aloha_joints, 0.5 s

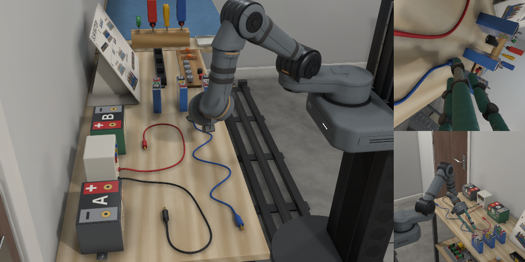R joints 9 -37 45 126 -84 70 1, 511 -129 48, 10 -83 -56, 89 -17 41, 33. Torso joints 683. Base. Camera 666 1132 777, -11 -84 -53, -99 12 1
[0.157, -0.639, 0.792, 2.193, -1.458, 1.226, 0.014, 0.25, 0.683, 0.000, 0.000, 0.000]

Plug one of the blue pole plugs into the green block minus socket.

[0.216, -0.640, 0.872, 2.170, -1.525, 1.183, 0.089, 0.25, 0.683, 0.000, 0.000, 0.000]
